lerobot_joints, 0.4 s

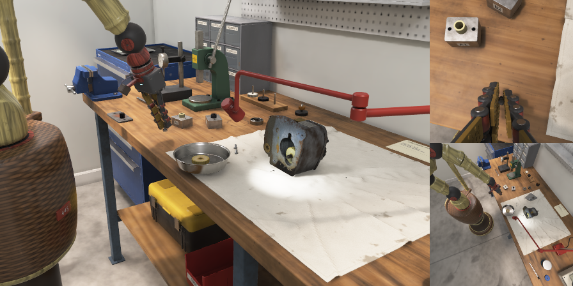R joints -38 -19 58 108 31 16 -51, 370 314 62, 18 32 -93, 87 -50 0, 6. Torso joints 250. Camera 811 -800 464, -23 90 -37, 97 25 0
{"j1.pos": -38.1, "j2.pos": -19.0, "j3.pos": 57.5, "j4.pos": 107.7, "j5.pos": 30.6, "j6.pos": 15.6, "j7.pos": -50.6, "grip.pos": 4, "t1.pos": 249.8}

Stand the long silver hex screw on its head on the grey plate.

{"j1.pos": -51.4, "j2.pos": -15.6, "j3.pos": 47.8, "j4.pos": 115.3, "j5.pos": 21.2, "j6.pos": 11.9, "j7.pos": -31.8, "grip.pos": 0, "t1.pos": 249.7}
